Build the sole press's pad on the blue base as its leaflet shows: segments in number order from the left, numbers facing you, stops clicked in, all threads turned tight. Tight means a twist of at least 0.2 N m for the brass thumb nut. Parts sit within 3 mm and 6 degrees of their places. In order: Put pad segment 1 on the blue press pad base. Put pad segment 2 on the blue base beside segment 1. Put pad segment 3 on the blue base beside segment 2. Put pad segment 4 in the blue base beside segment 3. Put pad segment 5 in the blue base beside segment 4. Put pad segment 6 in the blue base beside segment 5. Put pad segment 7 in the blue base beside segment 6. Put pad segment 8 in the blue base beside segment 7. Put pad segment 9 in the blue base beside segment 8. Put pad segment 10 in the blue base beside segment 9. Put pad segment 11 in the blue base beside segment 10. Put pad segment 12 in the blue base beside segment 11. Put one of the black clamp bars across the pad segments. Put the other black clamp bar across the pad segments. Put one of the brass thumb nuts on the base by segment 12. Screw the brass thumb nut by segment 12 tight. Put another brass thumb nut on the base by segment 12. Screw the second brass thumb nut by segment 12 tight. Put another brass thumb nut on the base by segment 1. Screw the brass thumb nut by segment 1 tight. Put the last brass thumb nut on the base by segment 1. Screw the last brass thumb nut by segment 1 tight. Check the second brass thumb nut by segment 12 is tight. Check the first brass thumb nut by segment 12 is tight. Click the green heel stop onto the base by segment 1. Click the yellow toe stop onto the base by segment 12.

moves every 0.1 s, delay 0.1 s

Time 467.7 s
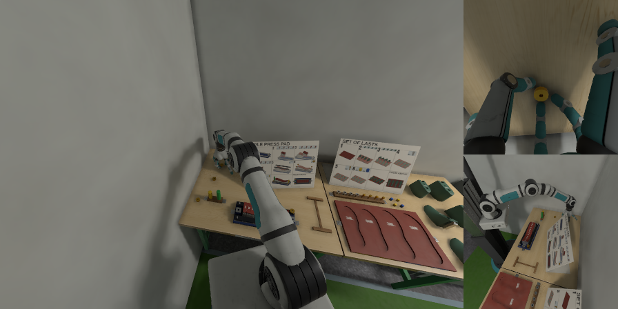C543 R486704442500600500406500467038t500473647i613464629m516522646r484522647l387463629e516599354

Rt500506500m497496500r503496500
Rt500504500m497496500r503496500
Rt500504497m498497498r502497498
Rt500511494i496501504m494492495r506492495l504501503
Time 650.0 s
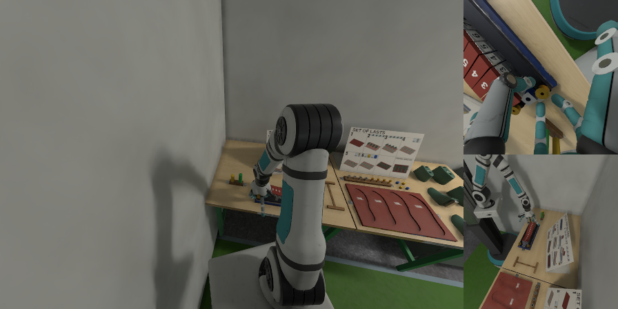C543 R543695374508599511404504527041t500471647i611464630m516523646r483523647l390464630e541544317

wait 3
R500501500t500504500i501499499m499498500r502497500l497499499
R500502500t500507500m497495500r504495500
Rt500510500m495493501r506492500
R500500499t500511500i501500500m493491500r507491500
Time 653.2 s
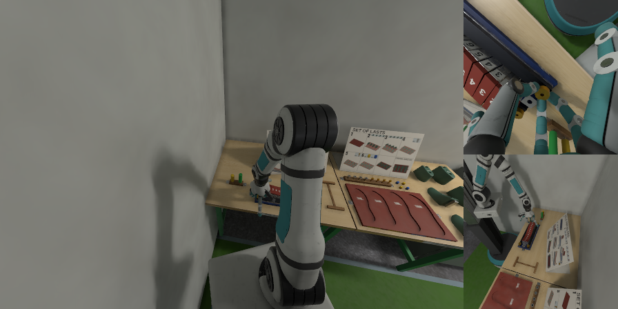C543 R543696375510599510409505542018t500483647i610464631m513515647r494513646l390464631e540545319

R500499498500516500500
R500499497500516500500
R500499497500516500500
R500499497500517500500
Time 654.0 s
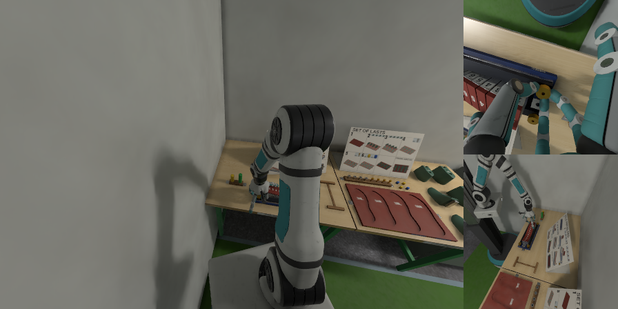C543 R544696375513599506435504576019t500483647i610464631m518512647r498514645l389464630e539546320

Rl502500501
Rt500505495m499500498r497503499l503501502
Rt500491498m504506500r496506500l502500501
Rt500491498l501500500
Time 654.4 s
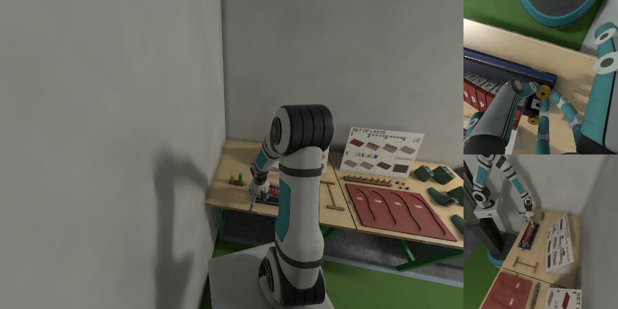C543 R544696374513599505435505576022t500482646i610464631m518513647r497516645l390464630e539546320

Rt500490498m505505499r495505500l498499499
Rt500488500m504505500r495505499l496499497
Rt500493502m502502501r496506500l496499497
Rt500497502m499503501r493506500
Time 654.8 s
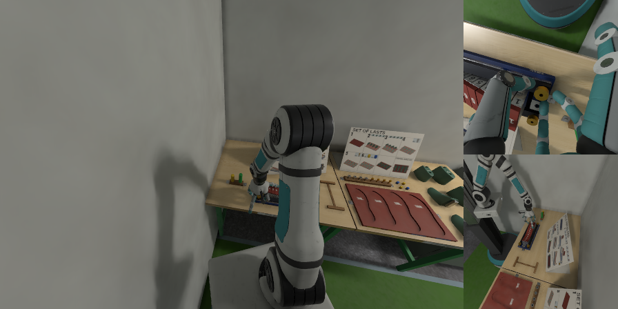C543 R543696374513599505436505577040t500469644i610464631m523519646r492522644l388463629e539546320

Rt500501502m496503501r493503502l500501500
Rt500502501m496504500r493501502l501500501
Rr494500502
Rr492500503
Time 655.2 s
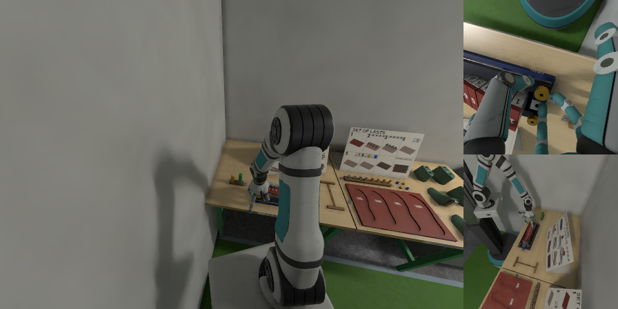C543 R543696374513599505436505577044t500469647i610464631m520523647r486525645l388464629e539546320

Rm499501500r490501504
Rr490502503
R501499499r493504503
R501491499r497506502
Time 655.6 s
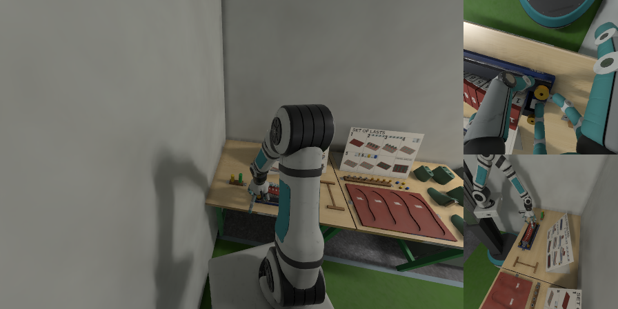C543 R543695374513599505436504577046t500469647i610464631m519524647r478523647l388463629e539545320

R501484499r504507500
R501487499r506501498
R501495499r505497498
hold
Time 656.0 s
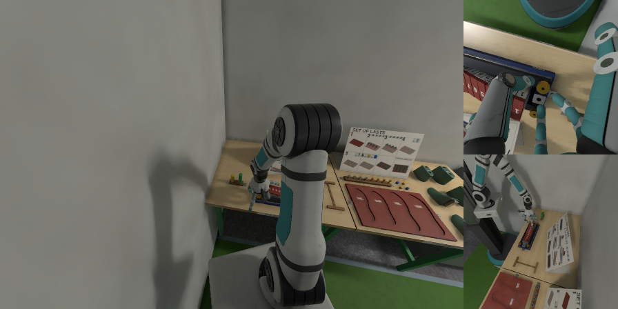C543 R543691374513599505436505577048t500469647i610464631m518524647r481529648l388463629e539543316

Rr501497499
Rt500502500m498499500r502496500
hold
Rr501498500
hold
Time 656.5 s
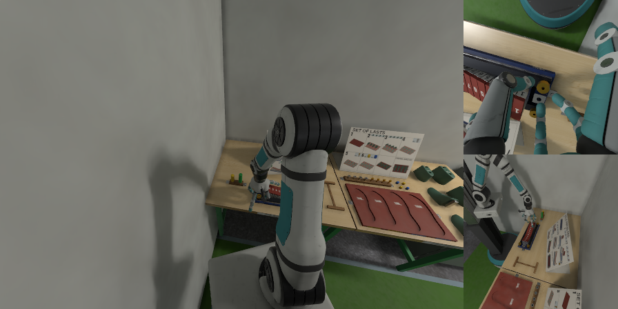C543 R543691374513599505436505577043t500470647i610464631m517524647r483524647l388463629e539543316

hold
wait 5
R502487498501504501500
R505474496502510501500
R515468488502516502500
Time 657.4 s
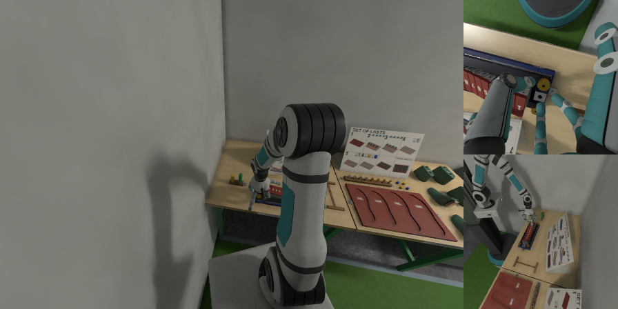C543 R544687374513599505440503580041t500471647i610464631m517523647r483523647l388463629e540542314

R525469481503521503500
R536478475504527503500
R543488471503532503500
R547495472503535504500
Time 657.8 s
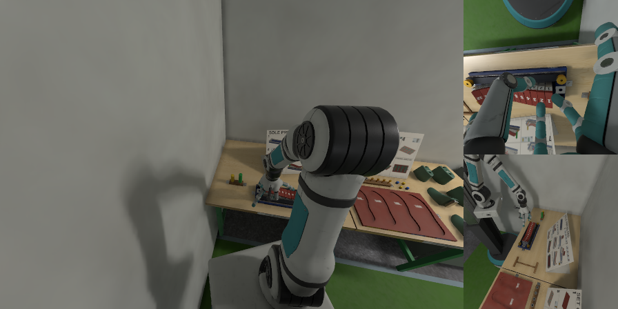C543 R556676365510599506472497596041t500471647i610464631m517523647r483523647l388463629e544536299

R549499476504537504500
R550500483503537504500
R551500490503537504500
R553500497503537504500
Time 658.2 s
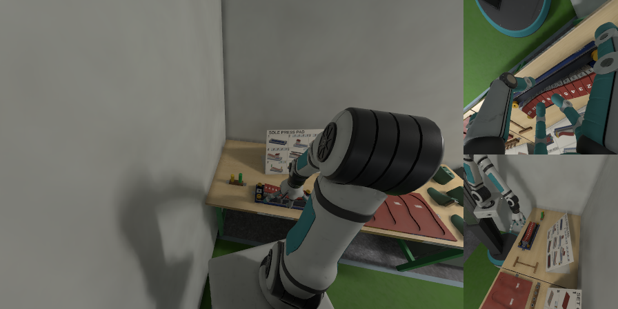C543 R577675356506600507527492596041t500471647i610464631m517523647r483523647l388463629e549534292

R554501502502537504500
R555504506501535504500
R554510508501533503500
R545519507501527503500
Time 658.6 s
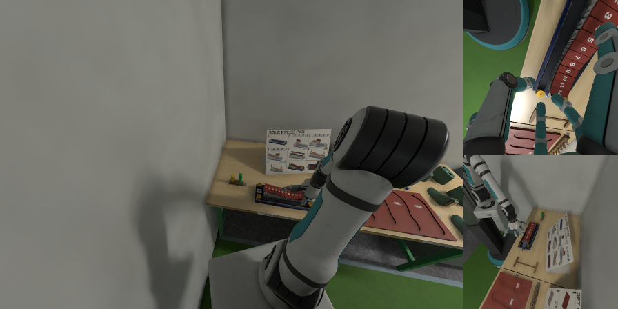C543 R601677358503600507574493567041t500471647i610464631m517523647r483523647l388463629e559537297

R532527506502521502500
R518529503501514501500
R507526501500508500500
R502520500500504499500
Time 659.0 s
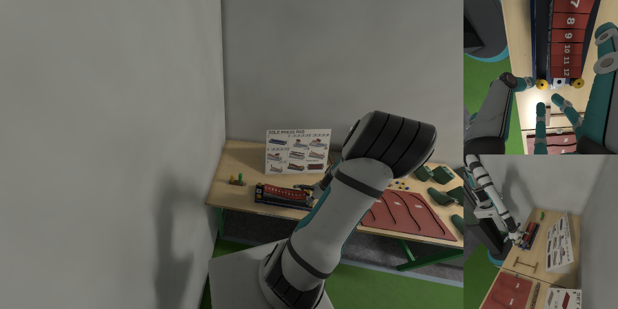C543 R613688360501600507590496543041t500471647i610464631m517523647r483523647l388463629e571544307

R499515499
R499510499
R499506499
R500502500501500500500
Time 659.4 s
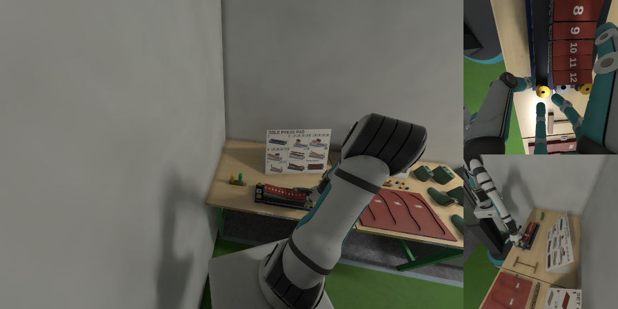C543 R613695360502600507591495541041t500471647i610464631m517523647r483523647l388463629e575548311

hold
hold
R499499499
hold
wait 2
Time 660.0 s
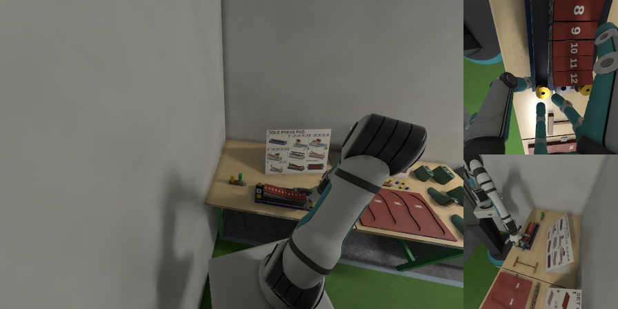C543 R613695360502600508591495541041t500471647i610464631m517523647r483523647l388463629e575548312

R500501500t500504500i503499499m497496500r502497500l499500500
R500503501t500508500m495493500r504494500
Rt500510500m494491500r506491500
Rt500511499m493490499r507490499
Rt500501499m496494499r504495499
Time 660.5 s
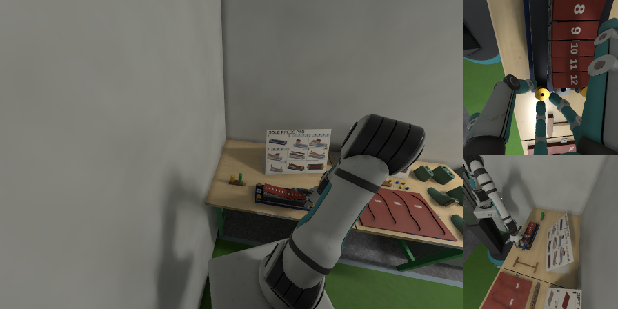C543 R613696360502600508591495541030t500477648i613463629m513518648r486519647l387463629e575549312

R500499500500500500500m499498498r504495499
Rt500508496m496494496r502498498
Rt500518492i498501502m491488492r506492494l502501502
Rt500525487i495502504m486481487r511486489l505502504
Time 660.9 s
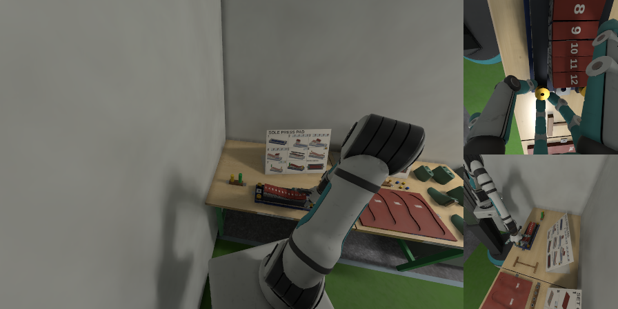C543 R613696360502600508591495541022t500478647i613463629m511516648r491513646l387463629e575549312

R499499499t500524485i493502506m485479485r512484487l507502506
Ri494502505m486478484r512483487l506502505
Rt500523485i494502505m486477484l506502505
Ri494502505l506502505
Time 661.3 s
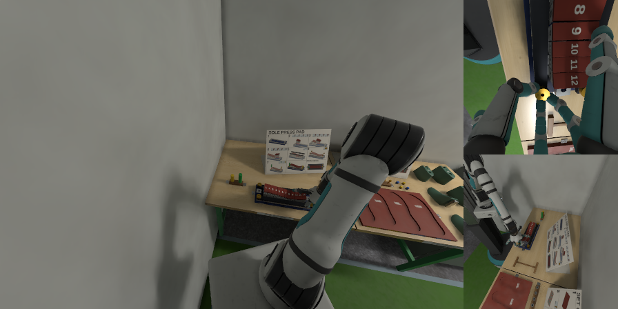C543 R613696360502600508591495541017t500483646i607465635m509516647r492512645l393465634e575549312

Ri494502504l506502504
Rt500524485i494502504r512483487l506502504
Rt500524484i496501503m486476483
Rt500525483i494502504r513482486l505502503
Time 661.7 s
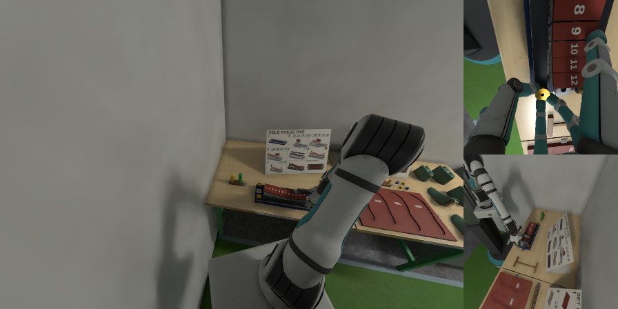C543 R613696360502600508591495541017t500483646i603467638m509516647r492512645l401468640e575549312

Rm486476482l505502503
Rt500526483i496501503m485475482
Ri495502504r513482485l503501502
hold
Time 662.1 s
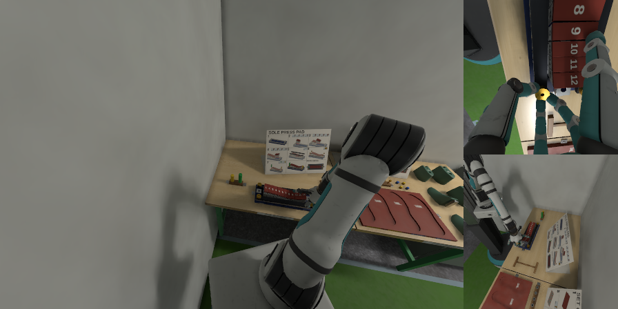C543 R613696360501600508591495541017t500483646i602467638m509516647r492512645l406469643e576549312

R498499500i497501502l502500501
R499499500499500499500t500526482i507497494l494498495
Ri511496491m486475481l493498495
Ri512496489l491497494
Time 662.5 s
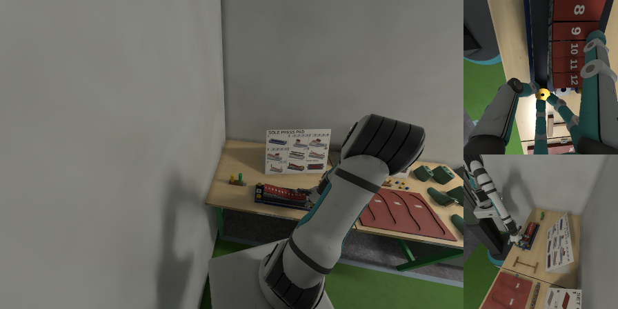C543 R613696360502600508591495541017t500483646i605466636m509516647r492512645l405469642e575549312

Rl489496492
Ri501500499l490497492
Ri499500501l491497493
Rl493498494
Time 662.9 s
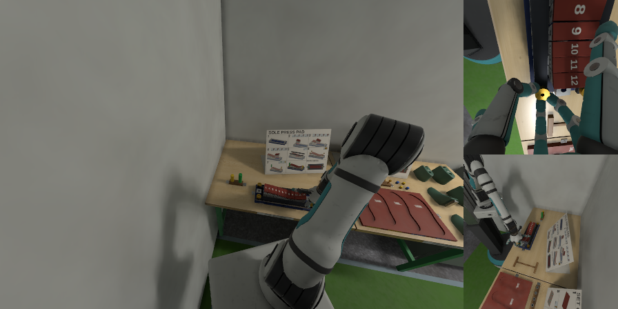C543 R613696360502600507591495541017t500483646i611464631m509516647r492512645l394465634e575549312

hold
hold
hold
R498498499500506500500
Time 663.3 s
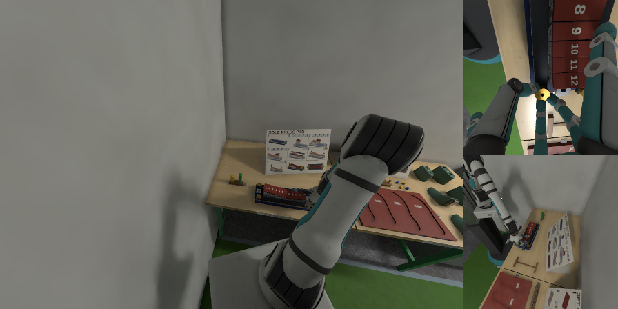C543 R613696360502600507591495541017t500483646i610464632m509516647r492512645l388464629e575549313

R498498499500513500500
R498499500500516500500
R498499500500516500500
R498498500500516500500
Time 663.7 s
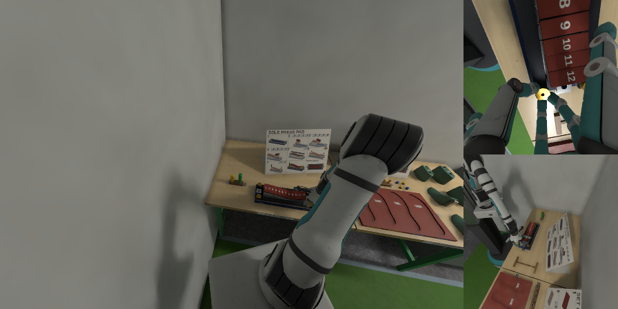C543 R613696360503600507597495524017t500484646i610464632m512515647r494513645l388464629e575549313

R498498501500516499500
R498499501501517499500
R498498502501517500500
R498498503500517500500
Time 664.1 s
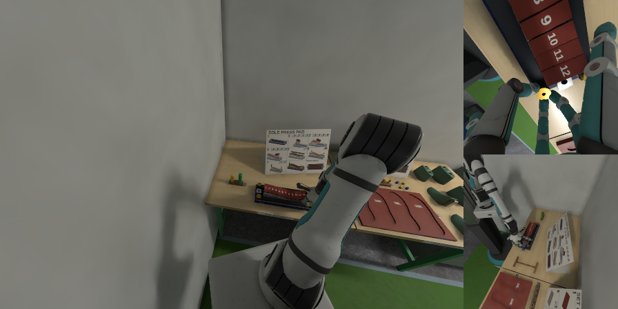C543 R612696360505600506600495500019t500484645i610464632m516513648r497515645l388464629e574548313

R499498503500515500500
R499498504501510500500
hold
hold
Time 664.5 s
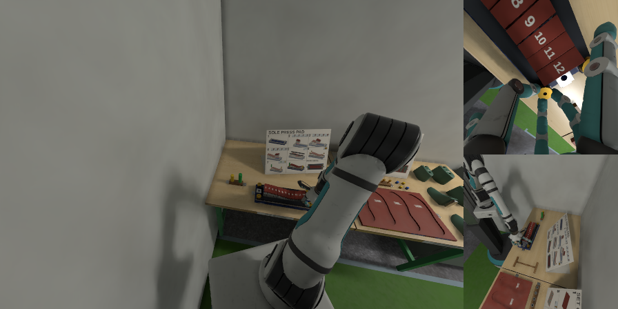C543 R612696359506600505599495484017t500486645i610464632m520512648r496511644l388464629e574548313

Rt500508493m490492494r500499497
Rt500491498m504506500r496506500
hold
Rt500490498r496506500
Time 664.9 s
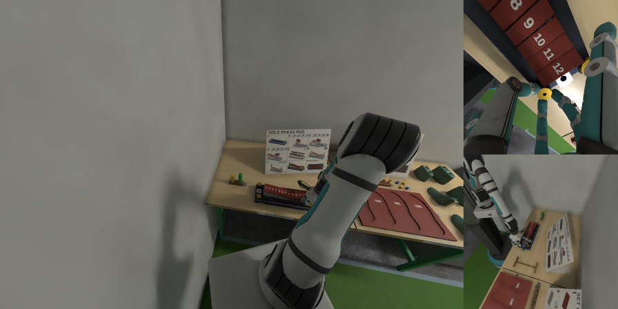C543 R612696360506600505598495483024t500482643i610464632m520514647r493515644l388464629e574548313

Rt500489500m504504500r496506499
Rt500495502m501501500r497506499
Rt500497503m498502500r495505499
Rt500499503i503499497m496503500r493506502
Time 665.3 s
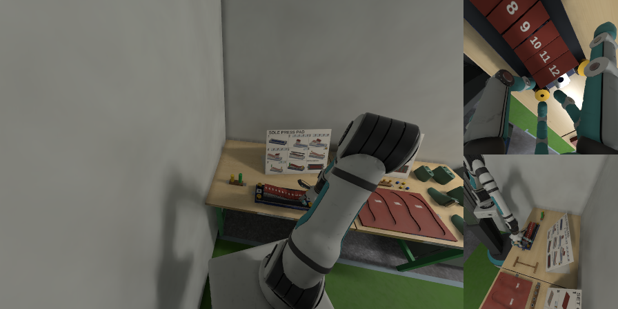C543 R612696360506600505598495483040t500471643i610464632m524519648r489521643l388464629e574548313

Rt500499502i505499495m495504499r494503503
Rm497504499
Rt500499501i505499495m498503499r498500502
Ri505498495
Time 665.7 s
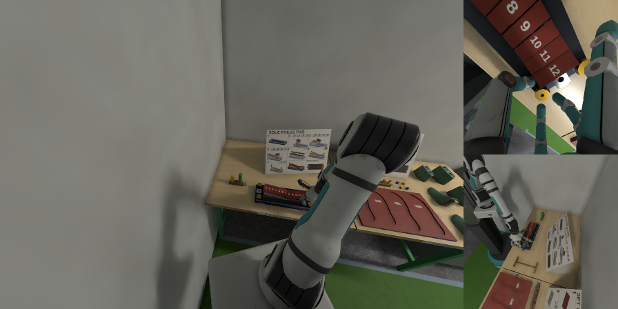C543 R612696360506600505598495483044t500470646i612464630m519523647r482525645l388464629e574548313

R500499499i505498495
R500495499i505498495m500501500
R500491499i502499497
R500492499i501500499
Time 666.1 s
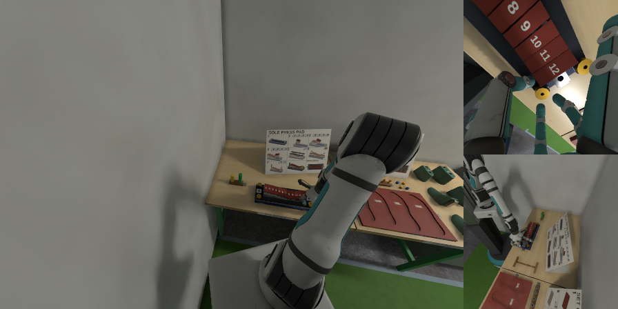C543 R612695360506600505598495483045t500470646i617462625m518524647r482525646l388464629e573548313

Ri498501502
Ri496501504
Ri497501502
Ri498501502
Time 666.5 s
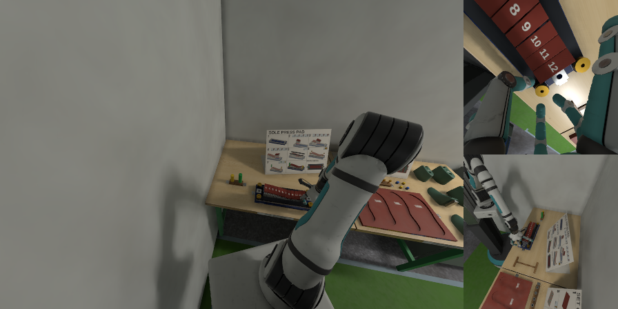C543 R612693360506600505598495483046t500470646i615463627m518524647r482525646l388464629e573547312

Ri498501502
Rt500502500m498499500r502498500
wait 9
R499486500499500500500
R498473500498501500500
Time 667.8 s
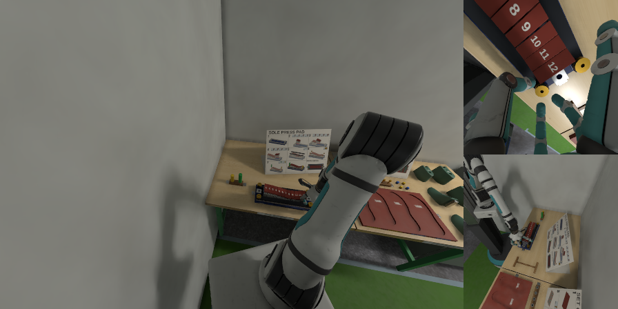C543 R612693360506600505598495483041t500472646i612464630m517524647r484523646l388464629e573547312

R496464499497502501500
R493462498496502502500
R490471500496502501500
R489483504497502501500
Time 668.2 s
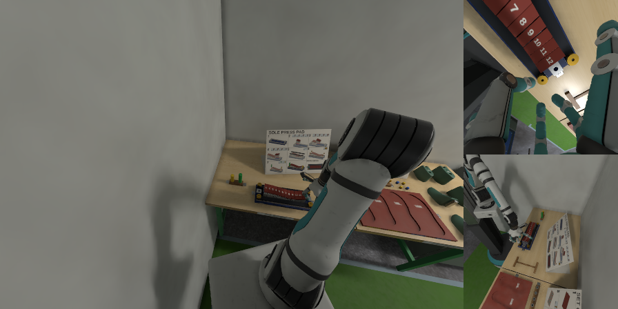C543 R611679360505600501598496481041t500472646i612464630m517524647r484523646l388464629e566541305

R498490518496502502500
R509494531495502502500
R515502537495503502500
R517509535495503502500
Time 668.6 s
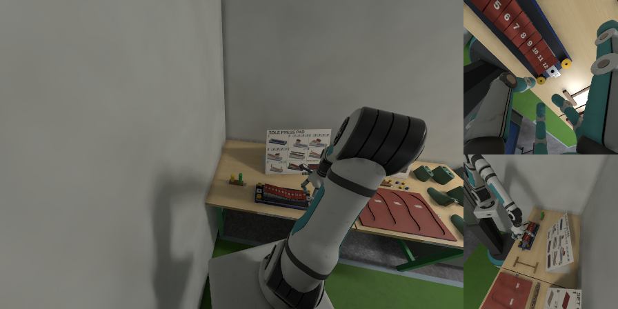C543 R610674367503600495597496478041t500472646i612464630m517523647r484523646l388464629e566543308

R514522527495502502500
R509533518496502501500
R505533509
R502528503499501500500
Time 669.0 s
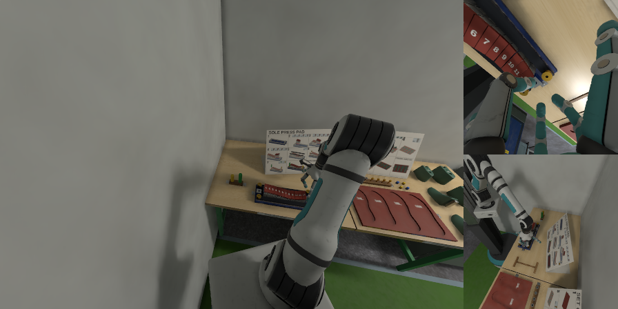C543 R615683379499599486597497474041t500472646i612464630m517523647r484523646l388464629e574555323

R500520499
R499514499
R499509499
R499506499
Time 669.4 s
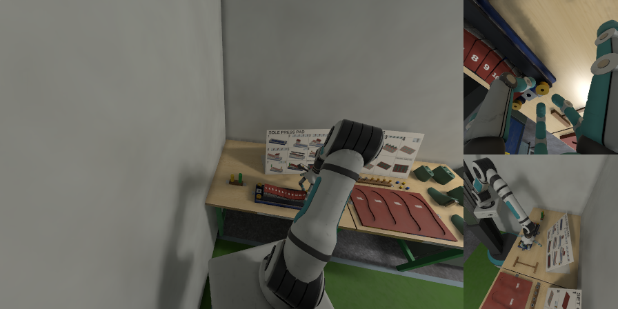C543 R616693380499599485596497473041t500472646i612464630m517523647r484523646l388464629e577561328

R500502499
hold
hold
hold
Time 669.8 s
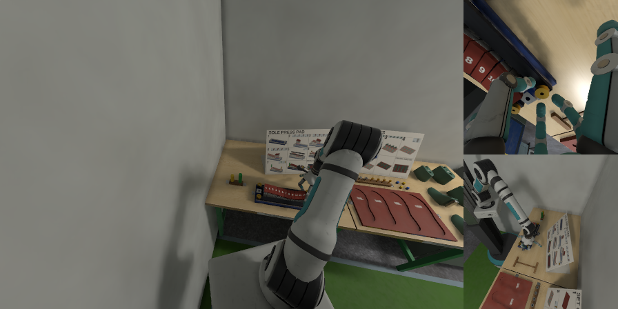C543 R616695380499599485596497473041t500472646i612464630m517524647r484523646l388464629e578562328

hold
R500501498501500500500t500503500i501499499m498497500r501498500l499500500
R500502498t500507500m496494500r503495500
Rt500510500m494492500r505493500
Rt500511500m494491500r506491500
Rt500506500r507491500
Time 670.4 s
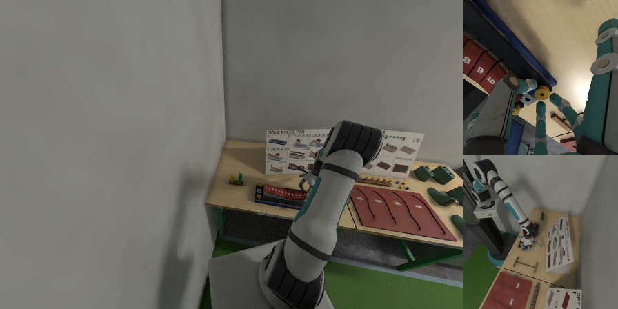C543 R616696380499599486596497473031t500478647i613463629m513519647r486520646l387463629e578562328

Rt500499499m498497499r503496500
Rm500499499r503496500
Rt500509496i499501501m495493496r502497498
Rt500521490i496502504m490486491r508490492l503501503
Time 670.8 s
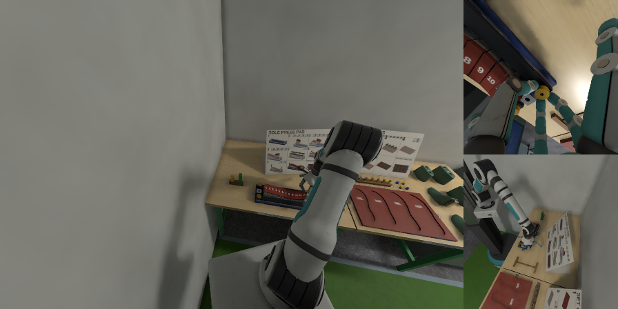C543 R616696380499599486596497473022t500479647i613463629m511516648r490513647l387464629e578562328

Rt500529483i494502505m485479485r512483486l506502505
Rt500530480i494502505m484476482r513482484l507502506
Rt500526483i494502505m485477483r511484487l507502505
Rt500527481i494502505m484474481r512483486l506502505
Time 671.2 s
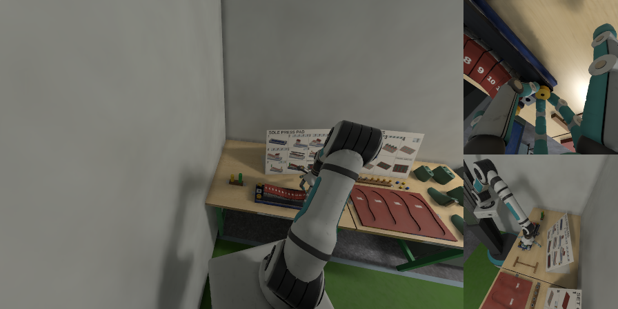C543 R616696380499599486596497474018t500483646i608465633m511517648r492511645l392465634e578562328

Ri494502504l506502505
Ri506498494l495498495
Ri507498493r512484487l495498495
Ri509497492
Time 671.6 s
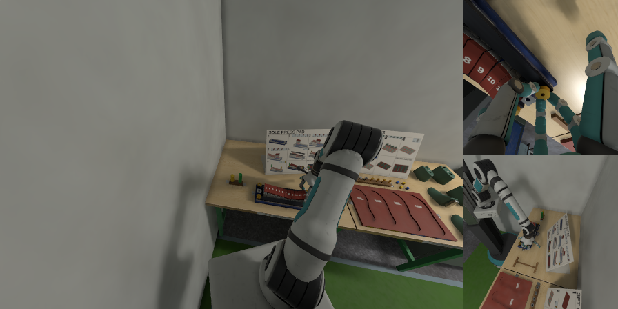C543 R616696380499599486596497474018t500483646i603467637m511517648r492511645l396467637e578561328

Rl494498495
hold
hold
Rl495498495
